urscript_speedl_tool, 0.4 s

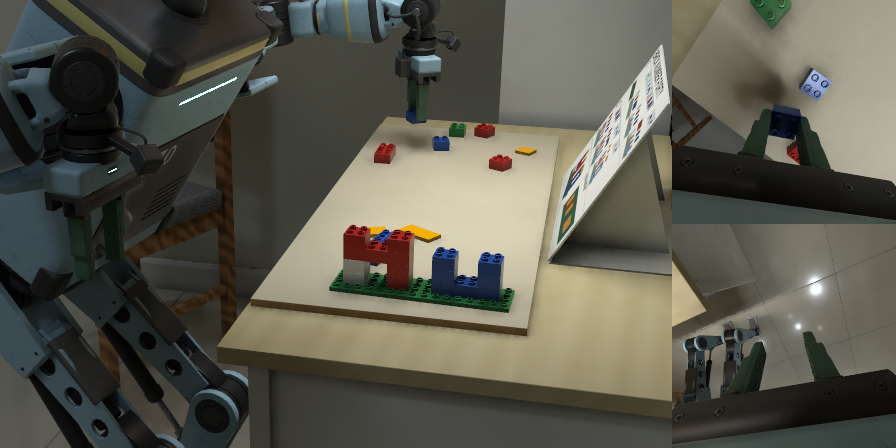R -258 465 1089, -1 100 1, -39 0 -92, 46. L 165 574 2101, -1 100 0, 33 0 -94, 30. Base. Camera 1436, 0 36 93, 100 0 0

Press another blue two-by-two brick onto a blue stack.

speedl(in_tool([0.000, 0.000, 0.000, 0.00, 0.00, 0.00]), a=5) # right
rq_move(148) # right
speedl(in_tool([-0.081, 0.224, -0.044, -0.01, 0.01, 0.19]), a=5) # left
rq_move(255) # left
set_base([0.000, 0.000, 0.000])
